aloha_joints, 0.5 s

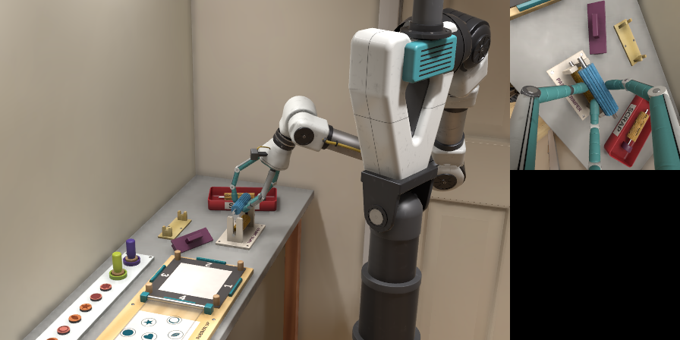R joints 11 27 -40 123 18 -84 82, 512 -83 94, 43 22 -87, 78 -57 24, 27, tips 0 -18 198, 21 12 199, -15 8 198. Torso joints 491. Base. Camera -744 1155 898, 65 -66 -37, -71 -70 1
[0.186, 0.466, -0.699, 2.141, 0.308, -1.464, 1.438, 0.16, 0.000, -0.018, 0.198, 0.021, 0.012, 0.199, -0.015, 0.008, 0.198, 0.491, 0.000, 0.000, 0.000]

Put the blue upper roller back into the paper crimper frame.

[0.165, 0.471, -0.719, 2.088, 0.282, -1.390, 1.437, 0.07, 0.000, -0.011, 0.196, 0.007, 0.003, 0.195, -0.005, 0.007, 0.195, 0.491, 0.000, 0.000, 0.000]
